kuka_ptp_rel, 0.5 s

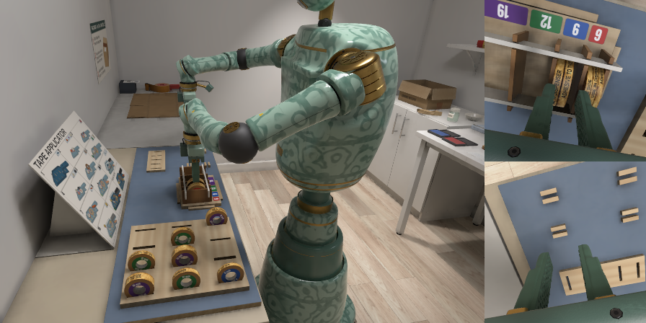R joints 65 66 -67 106 112 -109 71, 430 -364 175, -1 -1 -100, -4 100 -1, 30. L joints 69 11 -85 89 99 -109 115, 424 0 102, 0 0 -100, -5 100 0, 23. Torso joints 381. Base. Camera 448 948 602, -17 -89 -43, -99 17 4

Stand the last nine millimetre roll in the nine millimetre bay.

R: PTP_REL {A1 0.12, A2 0.07, A3 0.03, A4 0.07, A5 0.15, A6 -0.11, A7 0.05}
L: PTP_REL {A1 -0.75, A2 14.86, A3 1.97, A4 14.52, A5 2.03, A6 -1.82, A7 -0.06}
L: GRIP(23.4)
SET_torso({t1 -0.9})
